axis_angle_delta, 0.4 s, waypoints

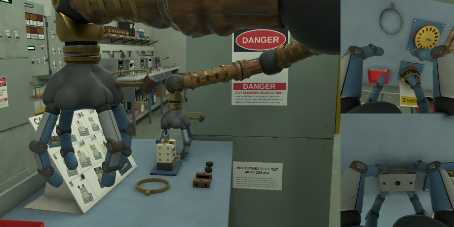R 754 -302 865, 0 0 -100, 54 84 0, 77, tips 0 -48 178, 49 -1 179, -1 49 178, -50 1 179. L 539 541 1079, 0 0 -100, -93 37 0, 99, tips 0 59 179, 60 0 179, 0 -59 179, -59 0 179. Camera 154 1022 1274, 42 -89 -17, -91 -42 -2

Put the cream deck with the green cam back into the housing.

right position: 0.0 0.1 1.3; gripper: 6.1; thumb: 0.0 0.8 -0.3; index: -1.4 0.2 -0.5; middle: 0.1 -1.2 -0.4; ring: 1.3 -0.3 -0.4
left position: 0.0 0.0 0.0; gripper: 9.9; thumb: 0.0 0.0 0.0; index: 0.0 0.0 0.0; middle: 0.0 0.0 0.0; ring: 0.0 0.0 0.0
